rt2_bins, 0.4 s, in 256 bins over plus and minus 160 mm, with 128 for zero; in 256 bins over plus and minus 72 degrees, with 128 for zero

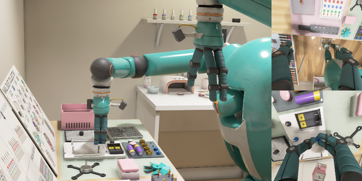R 549 -103 62, -1 -1 -100, 17 98 -1, 4, tips 0 -10 144, 12 11 145, -12 10 146. L 384 302 319, 0 0 -100, 0 -100 0, 126, tips 0 75 145, 12 -74 147, -12 -74 147. Base. Camera 746 1070 481, -25 -95 -21, -97 25 4

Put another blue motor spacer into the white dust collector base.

0 131 129 127 128 128 128 255 128 128 128 128 128 128 128 128 128 128 128 128 128 128 128 0 128 128 128 128 128 128 128 128 128 128 128 128
